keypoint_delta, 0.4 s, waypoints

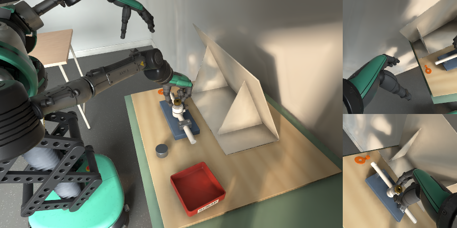R -3 433 548, -1 100 0, 78 1 63, 32, tips 15 23 125, 23 70 126, 6 70 125, -10 40 65, -21 39 59. L -139 272 766, 0 100 0, -89 0 -46, 96, tips 15 12 123, 21 -106 124, 4 -106 125, -13 -107 122, -28 -104 102. Camera 533, -3 67 74, 100 5 0

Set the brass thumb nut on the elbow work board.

R502500502493500537507500462t500500500i500500500m500500500r500500500l500500500 L500500500
